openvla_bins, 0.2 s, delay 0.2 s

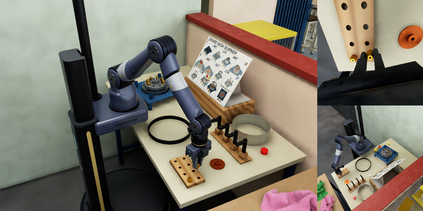R 172 263 1270, 1 85 53, 79 -33 51, 19. Base. Camera 965, -2 -85 -53

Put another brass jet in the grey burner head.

123 104 156 128 129 129 1 128 128 128
